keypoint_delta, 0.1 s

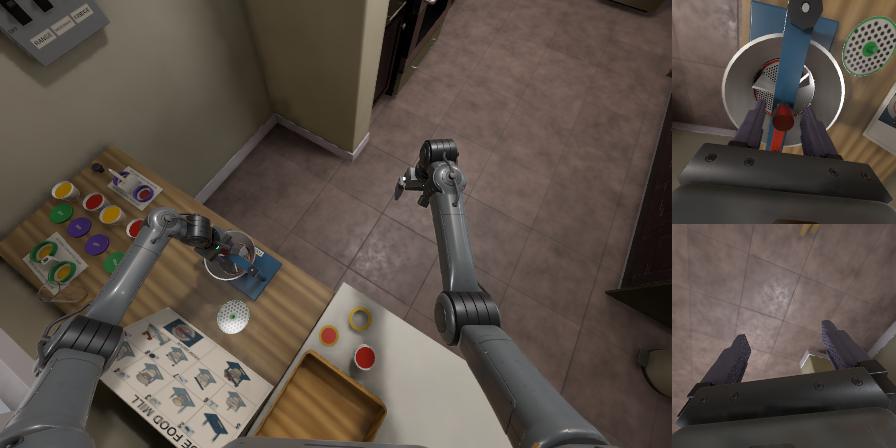R 239 743 382, 0 100 0, -100 0 4, 94. L -368 879 242, 1 100 0, -55 0 -84, 47. Base. Camera 1058, 0 93 36, 100 0 0

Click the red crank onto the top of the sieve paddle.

R500500500 L500493500500500501500500501 B500500500
